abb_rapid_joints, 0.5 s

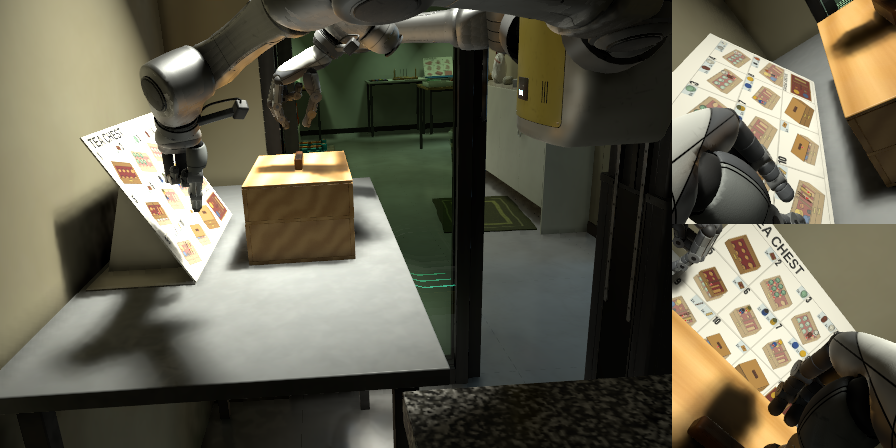R joints 79 54 -72 138 50 -105 91, 560 -131 247, 6 -23 -97, 100 2 6, 24, tips 15 31 134, 26 71 136, 7 71 136, -11 46 67. L joints 88 51 -91 88 119 -34 -30, 723 96 151, 3 -8 -100, -34 94 -9, 4, tips 16 -36 134, 17 -65 136, 7 -47 80, -11 -44 71. Torso joints 707. Base. Camera 489 986 372, 0 -95 -30, -100 1 -5
T_ROB_R: MoveAbsJ [79.0,53.5,-72.4,138.4,49.8,-104.7,91.2], vmax, fine, tool0;
T_ROB_R: g_MoveTo 24.1;
T_ROB_R: Set_thumb [15.2,30.5,134.3];
T_ROB_R: Set_index [25.6,70.7,135.9];
T_ROB_R: Set_middle [6.7,70.9,135.5];
T_ROB_R: Set_ring [-10.8,45.6,66.5];
T_ROB_L: MoveAbsJ [87.9,50.6,-91.1,88.0,118.7,-34.4,-29.6], vmax, fine, tool0;
T_ROB_L: g_MoveTo 4.2;
T_ROB_L: Set_thumb [16.1,-35.8,134.2];
T_ROB_L: Set_index [16.7,-65.2,135.8];
T_ROB_L: Set_middle [7.0,-47.3,80.3];
T_ROB_L: Set_ring [-10.6,-43.8,71.4];
Set_torso [706.8];
Set_base [0.0,0.0,0.0];

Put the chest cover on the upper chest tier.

T_ROB_R: MoveAbsJ [86.3,56.2,-73.8,138.4,56.5,-102.0,92.2], vmax, fine, tool0;
T_ROB_R: g_MoveTo 58.1;
T_ROB_R: Set_thumb [12.3,13.9,134.2];
T_ROB_R: Set_index [25.6,88.2,135.9];
T_ROB_R: Set_middle [6.7,87.8,135.6];
T_ROB_R: Set_ring [-10.8,43.6,70.5];
T_ROB_L: g_MoveTo 4.7;
T_ROB_L: Set_thumb [15.8,-35.6,134.2];
T_ROB_L: Set_index [16.3,-66.1,135.8];
T_ROB_L: Set_middle [6.2,-47.0,79.7];
T_ROB_L: Set_ring [-10.5,-43.8,70.7];
